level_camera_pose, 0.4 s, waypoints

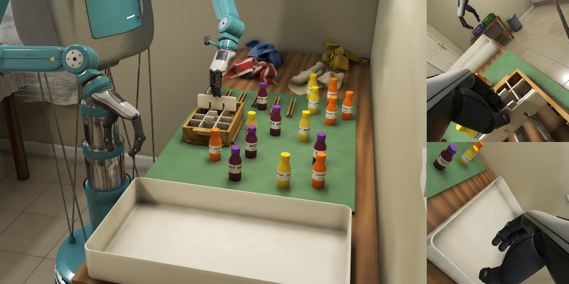R -212 559 1060, -8 97 -25, 96 0 -29, 42, tips 15 18 124, 21 75 126, 4 75 126. L 13 625 1576, -2 100 -7, 27 7 96, 0, tips 15 -39 124, 21 -54 126, 5 -54 125. Base. Camera 1560, 0 46 89, 100 0 0
R447640515492597475596500471042t500500500i500500500m500500500 L503656644498600493527507596000t500500500i500500500m500500500 B500500500

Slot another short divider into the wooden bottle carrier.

L503658644t502484494i499511496m500507497
